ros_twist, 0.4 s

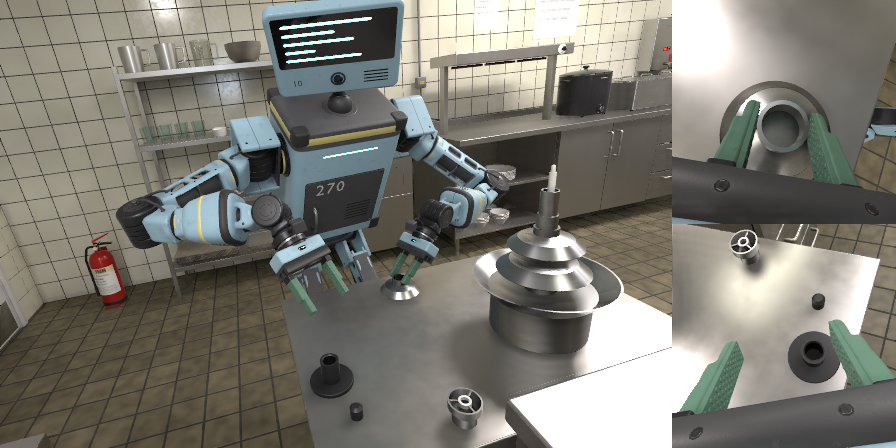R 522 -249 178, 66 24 -72, 34 -94 1, 76. L 329 40 42, 8 -68 -73, -99 -11 0, 42. Base. Camera 1120 -456 568, -87 35 -35, 41 91 -10

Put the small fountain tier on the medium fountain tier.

right_twist: {linear: {x: 0.000, y: 0.000, z: 0.000}, angular: {x: 0.00, y: 0.00, z: 0.00}}
right_gripper: {position: 0.076}
left_twist: {linear: {x: 0.033, y: 0.004, z: 0.128}, angular: {x: 0.00, y: 0.01, z: 0.25}}
left_gripper: {position: 0.032}
cmd_vel: {linear: {x: 0.000, y: 0.000}, angular: {z: 0.000}}
